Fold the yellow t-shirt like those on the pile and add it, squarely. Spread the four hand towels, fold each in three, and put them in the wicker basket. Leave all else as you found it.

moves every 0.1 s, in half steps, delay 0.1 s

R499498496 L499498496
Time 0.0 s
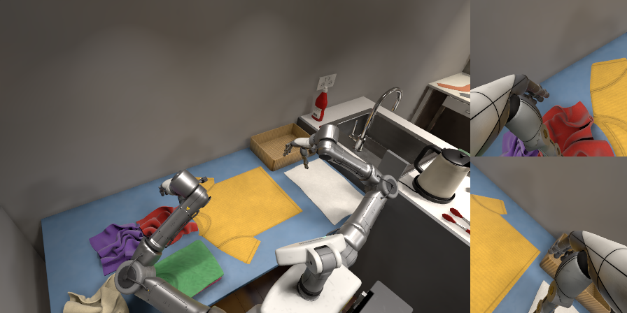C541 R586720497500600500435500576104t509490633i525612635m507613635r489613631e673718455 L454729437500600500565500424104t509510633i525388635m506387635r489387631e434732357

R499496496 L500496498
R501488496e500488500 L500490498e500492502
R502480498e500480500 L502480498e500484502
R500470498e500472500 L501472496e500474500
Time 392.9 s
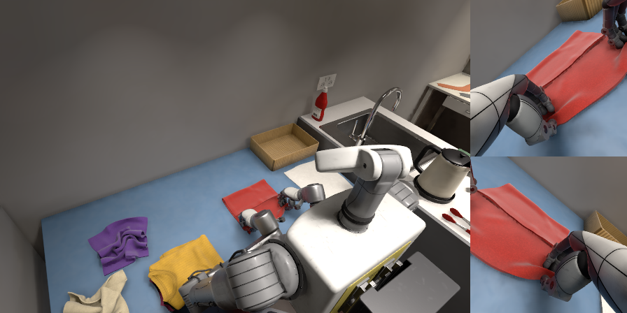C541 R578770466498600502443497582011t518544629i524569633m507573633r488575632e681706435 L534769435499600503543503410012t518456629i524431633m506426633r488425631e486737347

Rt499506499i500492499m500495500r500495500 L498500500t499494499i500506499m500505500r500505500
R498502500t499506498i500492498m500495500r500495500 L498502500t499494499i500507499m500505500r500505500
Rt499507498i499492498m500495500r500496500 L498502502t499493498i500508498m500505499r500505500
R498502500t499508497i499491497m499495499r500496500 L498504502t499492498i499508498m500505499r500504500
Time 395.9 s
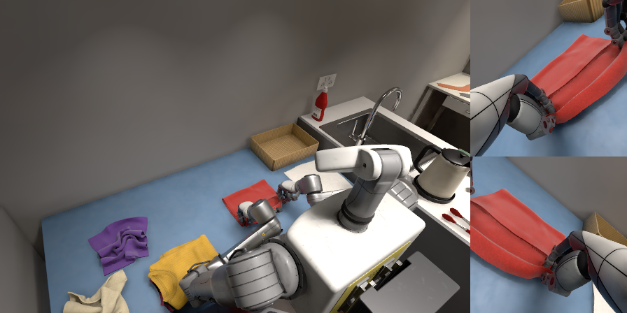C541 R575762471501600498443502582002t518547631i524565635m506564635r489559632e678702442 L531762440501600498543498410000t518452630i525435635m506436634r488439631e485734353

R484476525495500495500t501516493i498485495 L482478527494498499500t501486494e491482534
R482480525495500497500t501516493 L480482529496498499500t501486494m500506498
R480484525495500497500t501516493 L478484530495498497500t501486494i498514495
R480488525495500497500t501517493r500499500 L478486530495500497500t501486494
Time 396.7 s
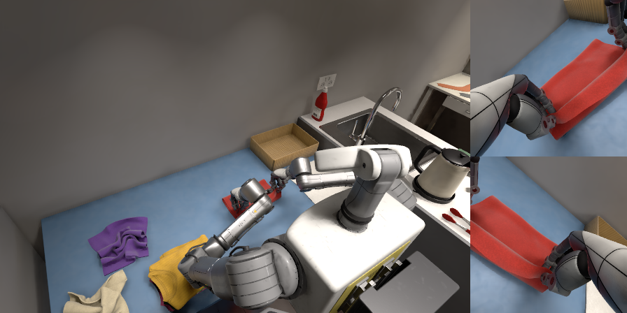C541 R568756482507599491442512581002t518546632i524565635m507564635r489558631e667697454 L523756453505599489545488411000t518452631i524435635m506437635r488440631e483728365

R480502527495500497500t501517493 L477502532495498497500t501485494
R482506527495500497500t501517492i499485494 L478508528493500497500t501485494
R482510525493500495500t501518492i499484494r500499500 L478512528493500497500t501485494i499515495e494480523
R483518523493500495500t501518492m500492496 L482518525493498497500t501485494r500501500e486474525
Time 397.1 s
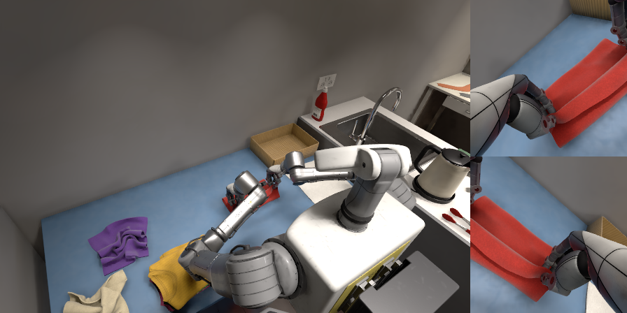C541 R564757489509599487443516580002t518546632i524564635m506563636r489558631e661696458 L519757459508598484545483412000t518452631i524434635m506437635r488440631e483725370

R485522521493500495500t501518492 L483522521493498497500t501485493m500506497e480470525
R490522512495500497500t501518492 L488522514495500497500t501485493m500507497e487480518
R495518505497500496500t501518492 L493516507495500497500t501485493r500501500
Rt501518492 L498508500t501485493
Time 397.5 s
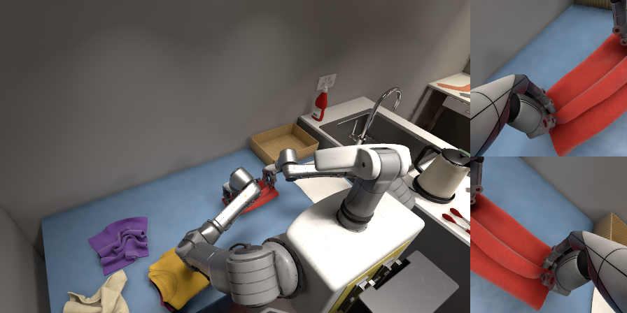C541 R561763493513597481443523579001t518546632i526563635m506563636r489557631e655697460 L515763464510597479545476414000t518452631i526435635m506437635r488441631e480719375

R500500498t501518492 Lt501484493
R502498498500500500500t501518492 L499498496502500500500t501484493i497515494
Rt501518492 Lt501484493
Rt501518492 Lt501484493
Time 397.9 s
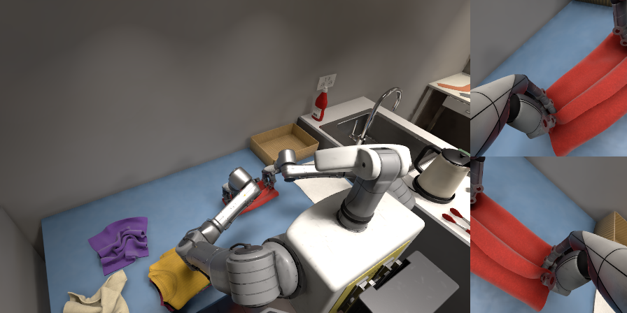C541 R561763493514597481443524579001t518546632i526563635m506563636r489557631e654697460 L515763465511597478545476414000t518452631i526435635m506437635r488442631e480720375

Rt501516493i497487495 Lt501486494i498514495
Rt500511496i498489497m500494498 L502498498t500489496i498513496m500505498
R499496496t500509497i498490497 Lt500491496i498512496
R499494496502500502500t500505498i499493497m500496498r500502500 L500496498504500501500t500495498i498509497m500503499r500498500
R499494496505500503500t499499500i499496499m500498499r500504500 L500494498506500501500t499503501i499505499m500501500r500496500
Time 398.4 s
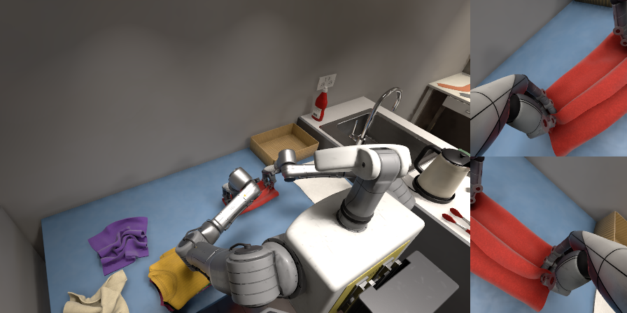C541 R561763493514597480443524579002t518545633i525563636m506563636r489557631e654697460 L515763465511597478545476414000t518452632i525435636m507437635r488442631e481720375

R499496496507500505500t498491501i499503499m500503499r500509500 L501494496509500503500t498512502i500498499m500496500r500491500
R501496496509500507500t499492502i499500500m500501500r500506500 L501496494509500505500t498511503i500501500m500499500r500495500
R501496496511500506500t498490502i500505500m500505500r500507500 L501498494511500506500t498513502i500495500m500496500r500494500
R501496496513500508500t499496501i500502500m500502500r500502500 L501498496513500506500t499505501i500498500m500499500r500499500
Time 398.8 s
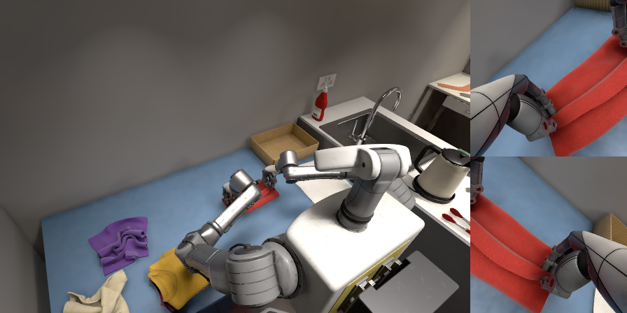C541 R561763493510598486443517580011t516537634i524564635m506565635r489565631e657699458 L516763465508598484545482413012t516463634i525435635m507435635r488434631e480721372

R501498496514500510500t499495500i500505500m500505500r500505500 L499498496515500508500t499505500i500495500m500495500r500496500
R501498496514500510500t500500499i500501500m501500500r500501500 L501498494515500508500t500499500i500499500m500499500r500499500
R503500493514500510500t500497500i500503500m500503500r500504500 L503498493515498508500t500503499i500497500m500496500r500496500
R501500492516500512500t500499500i500501500m500501500r500501500 L503500493518500509500t500501500i500499500m500499500r500499500
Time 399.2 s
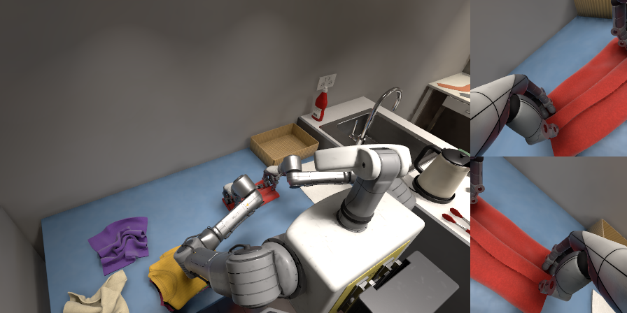C541 R561762493504600494442507581020t516533634i525568635m506569635r489569631e660701455 L515762465503600494546493412020t516468635i525431635m507431635r488431631e480723369

R503504491521500515500t499495500i500504500m500505500r500504500 L503504491522500511500t499504500i500496500m500496500r500496500
R504508489525500516500t499493500i500507500m500507500r500507500 L502510489526500512500t499507500i500493500m500493500r500493500
R503510491521500515500t498490500i500510500m500510500r500510500 L503510491524500510500t499509500i500490500m500490500r500490500e496512476
R500508498514500510500i500508500m500508500r500508500 L499508496515500508500t499508500r500492500
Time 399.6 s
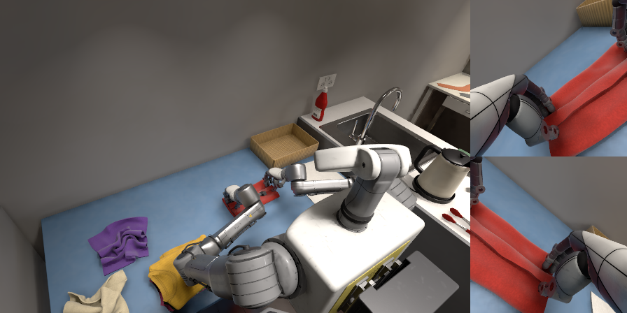C541 R561763493494599508442490581028t515529634i525572635m507573635r488573631e665707448 L516763464495599509546510412028t515471634i525428635m507427635r488427631e480726364

R492504511507500505500e493508497 L490504512
R484502525505500503500e483500511 L484502525502500502500
R479498532 L479500534
R477498534 L477500534502500500500
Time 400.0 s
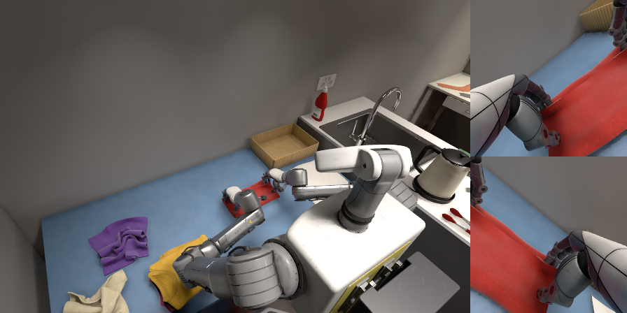C541 R559764495489598515443481580043t514521634i525580635m507581635r488581631e665710446 L514765467491598516546518413043t514479634i525420635m507420635r488419631e479726364

R479496532 L476498530
R480496529 L480496527
R480496527 L482496527
R480498527 L482498527
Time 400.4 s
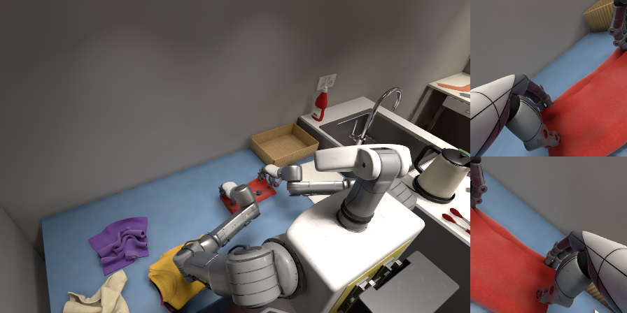C541 R554764503489598515443481580043t514521634i525580635m507581635r488581631e658709450 L509765475491598516546518413043t514479634i525420635m507420635r488419631e479723368

R482496527 L482498527
R482496527i500501500 L482494525i500499500m500499500e495484521
R482484527497498496500t500499500r500501500 L484484525498502498500t500501499r500499500e492476526
R480474525491496493500 L484474527491504495500
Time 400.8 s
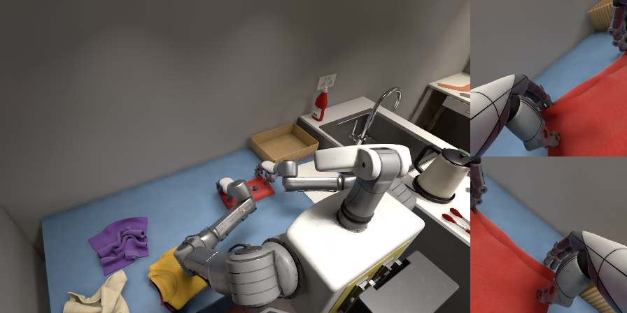C541 R551764509489598515443481580043t514521634i525580635m507581635r488581631e655709452 L506765480492598516546518413044t514479634i525420635m507420635r488419631e479721371

R483460521486494488500i500501500m500501500 L487462522482506491500t500501500i500499500m500499500
R487454510481494485500t500499500r500501500 L492452513478506489500r500499500
R497450494479492483500i500501500m500501500 L504450497478508489500
R505454479479490483500m500501500e490436540 L514454484478510489500t500501500i500499500m500499500r500499500
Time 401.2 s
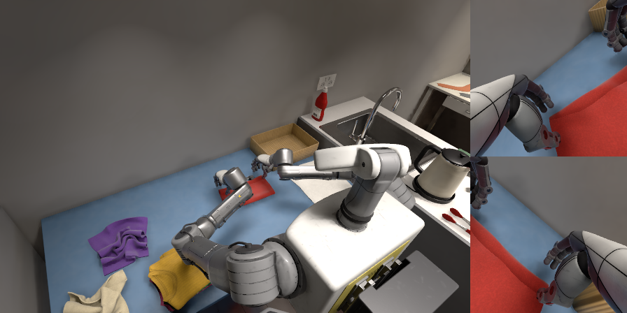C541 R548758513496600505439494579045t514520634i525582635m507581635r488582631e649700461 L504758485497600505543506410046t514480634i525418635m507418635r488418631e477714378

R516458461479490483500t500499500r500501500e499442531 L523458468476510490500
R522460450479490483500e503450522 L529460455474510490500
R524466450483492484500e506460515 L529468453478508491500
R521476456488494488500 L526476459483508495500
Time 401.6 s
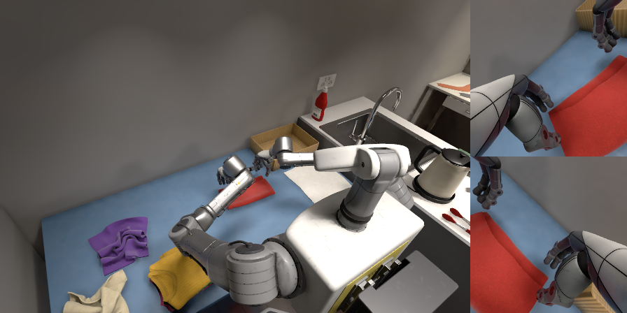C541 R551750506508599491434512574047t513519634i525582635m507582635r488583631e650688467 L508750479505599489536487408048t513481634i525418635m507417635r488417631e474709382

R512488472491496493500 L514486475
R504494489495498497500 L504494489
R499498496
hold
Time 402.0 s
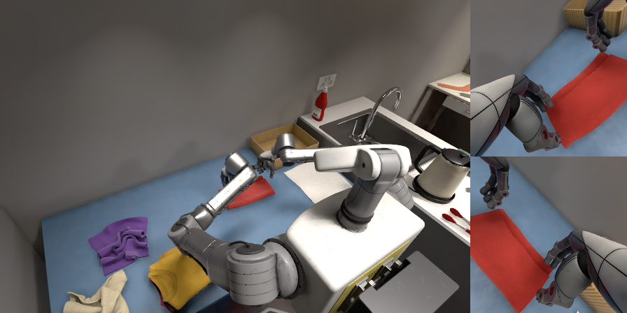C541 R554746500514598485432521571047t513519634i525582635m507582635r488583631e651684468 L512746473507598481533480408048t513481634i525418635m507417635r488417631e474708382

hold
hold
R502506489507504505500i500501500m500501500 L501506494506498501500r500499500
R505516481512510510500t500499500r500501500 L503514491513496504500t500501500i500499500m500499500
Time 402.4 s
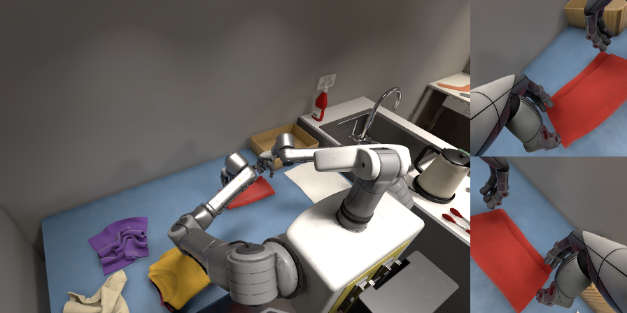C541 R554746500514598485433520571047t513519634i525582635m507582635r488583631e651684468 L512747473507598481533480408048t513481634i525418635m507417635r488417631e474708382

R510526472518516513500 L504524487520494509500
R509530466521520517500 L506530485526494510500e499530466
R507536468521518515500 L506536485524496508500
R506536475518514511500 L504536487519496507500
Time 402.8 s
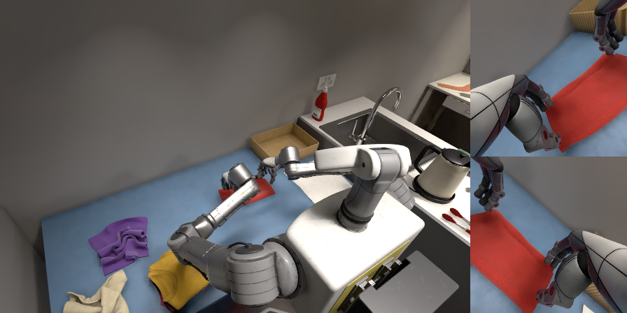C541 R556752495502600497440504580049t513518634i525583635m507583636r488584631e657692462 L513752471501600496537496407049t513482634i525417635m507416635r488416631e474714376

R505536481513510508500 L503538491513496506500
R504536485509508507500 L503536493511498504500
R502536488507506505500 L501534494509498503500
R500532490505504503500 L499532494
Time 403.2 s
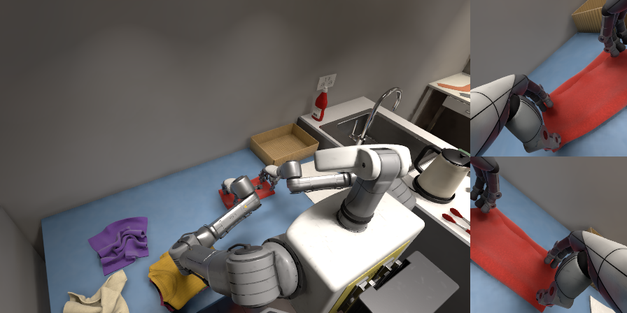C541 R556760493497600506446493584049t513518634i525583635m507583636r488584631e660702455 L513760471497600506539506408049t513482634i525417635m507416635r488416631e475719371

R501524494 L499526496504498499500
R499518496 L499518496
hold
hold
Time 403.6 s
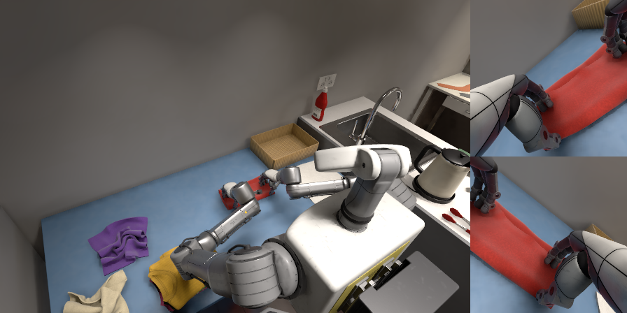C541 R556765492496600507447492585049t513518634i525583635m507583636r488584631e659707451 L513765470497600508540508409049t513482634i525417635m507416635r488416631e477722368

R499498496 L500498498
hold
hold
R500500498 L500500498
R500502498 L500502498
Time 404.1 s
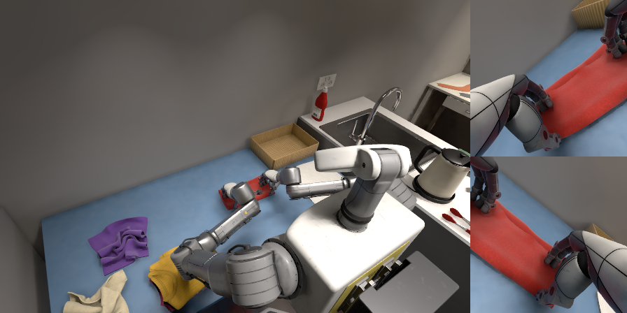C541 R556765492496600507447492585049t513518634i525583635m507583636r488584631e659707451 L513766470497600508540508409049t513482634i525417635m507416635r488416631e477722368

R500504498 L500504498
R500504498 L498504498
R500504498 L497504496
R500504498t500502500i500499500m500498500r500498500 L497504496t500498500i500502500m500502500r500502500
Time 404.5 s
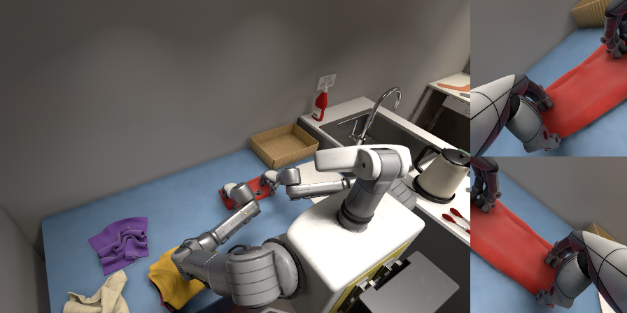C541 R556767492496600507447492585049t513518634i525583635m507583635r488584631e659708451 L513766470497600508540508409049t513482634i525417635m507416635r488416631e477723368

R498502500t500505499i500498500r500495500 L498502498t500495500r500504500
Rt501511498i500495499m500497499r500494500 L498500502t501486498i499507499m500504499r500505500
R498500500t501519496i499490498m500495498r500495500 L498500502t502478495i499512498m500506498r500505500
R498502500t502524494i499486498m500492498r500496500 L498500502t502476494i499514497m499508498r500505500
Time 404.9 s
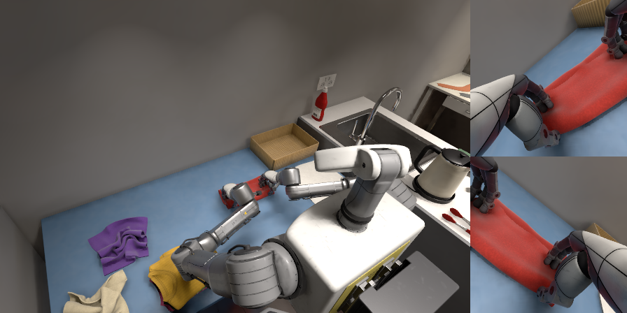C541 R556767492496600507447492585039t515525633i525580635m507581635r488579631e659708451 L513767471497600508540508409038t515474633i525421635m507419635r488420631e477723368

R496502503t501520495i499488498m500492499r500497500 L498500500t501482495i499512498m499508499r500505500
R496504503t500513496i500491498m500493499r500496500 L498502500t500489497i499509498m500507499r500505500
R496504501t499506499i500493499m500494500r500495500 L498502500t499495499i500506499m500506500r500505500
R498502500t499504500i500495500r500495500 L498502500t499496500r500505500
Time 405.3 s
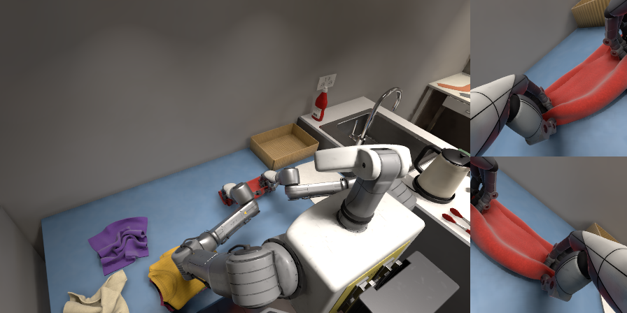C541 R556768493496600507447492585012t518543629i524569633m507573634r488574631e658708451 L513768472497600508540508409013t518458630i524431633m506427634r488426631e478723368

R498502500t499503500r500496500 L496502503t499497500i500504500
R498504502t499505499i500494499m500495499r500496500 L496502503t499494499i499506500m500505500r500504500
R496504503t499504499i500495499r500496500 L496502503t499494498
Rt499506499i500495499 Lt500491497i499507498m500505499r500503500
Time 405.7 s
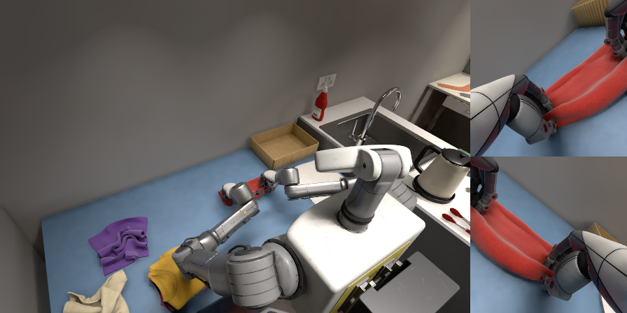C541 R555768494496600507447491585011t517542631i524567634m507570634r488569632e658709451 L513768472497600508540508409012t517459631i524433634m506430634r488431631e478722369

R498504502500500500500t500512496i499492498m499495499r500497500 L496502503t500489497i500507498m500506499r500504500
R498502502t500514495m499495499 L496504503t500487496i500508498
R498502502t501515495i499491497m499494499r500498500 L496504503t501484494i499509497m500506498
R498504502t501515495i499490497r500498500 Lt501483494i499510497m500507498r500502500
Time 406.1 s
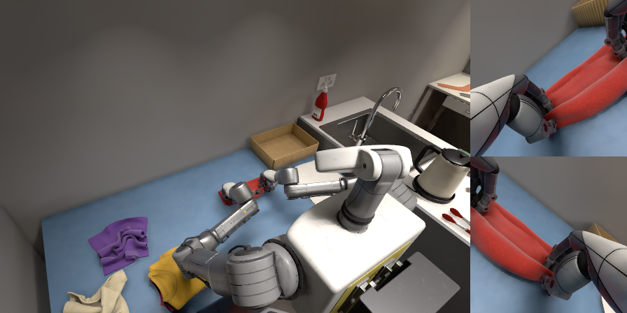C541 R555768494495600507447491585008t517542631i524566634m506568634r488566632e657709451 L512768473497600508540508409010t517459632i524435634m506432635r488434632e478722369

R498504502t501515495m500494499 L496504503t501483494i499510497r500502500
R498504502t501516494i499489497m500494498r500498500 L496504503t501483494
R498504502t501516493m500494498r500498500 L496504503t501482493i499511496m500507497r500503500
R497504505t501516493i499488496m500493498r500498500 L496504503t501482493
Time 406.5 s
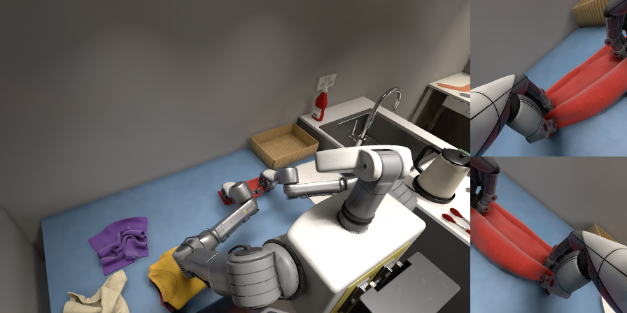C541 R554768495495600507447491585007t518543632i524566634m506567634r488565632e657709451 L512768474497600508540508409009t517459632i524435634m506433635r488436632e478722370

Rt501517493 L496506503t501482493
R498504502t501517493 L496504503t501482493m500507498
Rt501517493r500498499 L498504500t501482493
Rt501518493i499488496 Lt501482493
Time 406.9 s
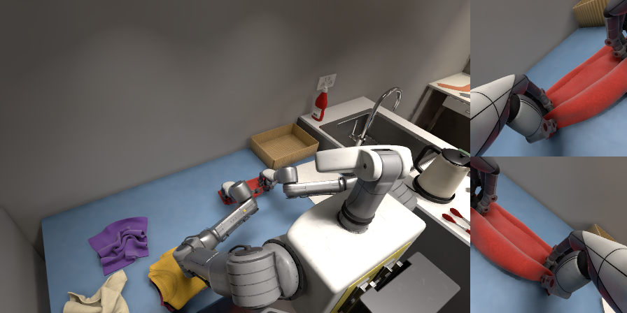C541 R554768496495600507447491585007t517543632i524565634m506566635r488563632e656709452 L512768475497600508540508409008t517459632i525436634m507433635r488437632e478722370

R500504500t501518493 Lt501481493i498511496
Rt501518493r500499500 Lt501481493
Rt501518493m500493498 Lt501481493
Rt501518493 L498504498t501481492i499512496
Rt501518493 Lt501481492m499507497
Rt501518493i499487496m500493497r500498500 Lt501481493
Rt501519493 Lt501481493r500502499
Rt501519492 Lt501481493
R500502500t502519492 L498502498t502481493m500508498
R500496500t502519492m500492497 L498496498t502481492
R500486500t502519492 L498486498498500502500t502481492m500508497
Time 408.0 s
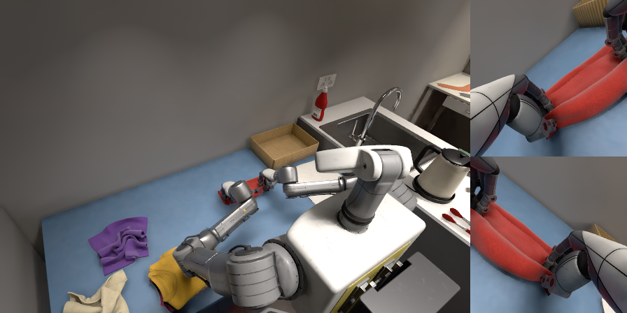C541 R554768496495600507447491585006t517543632i524564635m507565635r488562632e656708452 L512768475497600508540508409008t517459633i524435635m506434635r488438632e478722370

R498476502t502519492 L498478500t502480492i499513496m500508497r500502500
R496470503t502520492i499487495r500498499 L498470502t502480492
R497466505502498500500t502520492 L496466503t502480492
R495464507502496500500t502520492 L497464505t502479492i498513495m500509497r501502499
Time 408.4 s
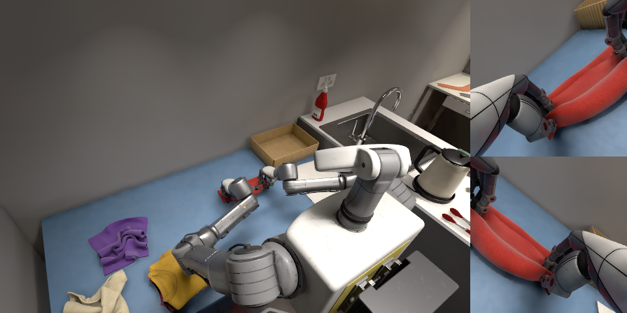C541 R553763497496600507447492585005t517543632i525564635m507565635r488561631e656707453 L511763475496600507540508409008t517459633i525436635m506434635r488438632e478720372

R490464512500496502500t502520492m499492497 L493464509502500502500t502479492
R485462519500494502500t502520492 L488462514t502479492i498514495
R480458529502492502500t502520492i498486495 L485458521502500502500t502479491r500502500e489476522
R477456536504490501500t502520492 L482456525504498501500t502479491e490472524
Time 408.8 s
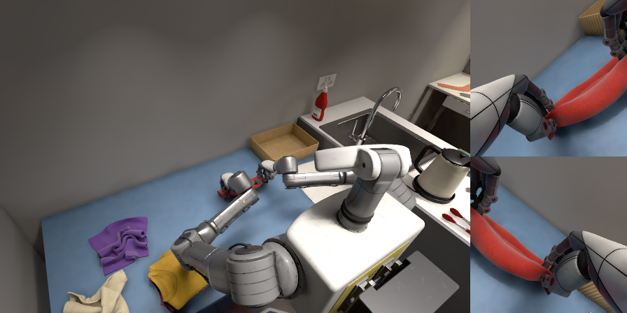C541 R550755501494600508444490582005t517543633i525564635m506565636r488560631e655701458 L509755479495600508540509409008t517459633i525436635m507434636r489439632e476717375

R472456541504488501500t502520492 L478454528504496501500t502479491
R470454543505488503500t502520492m500491497r500498500 L476456530504496501500t502479491i497514495
R470458543505488503500t502520492e476466528 L477458532505498503500t502479491r500502499
R472460543505488503500t502520491m500491496 L478460530505498503500t502479491
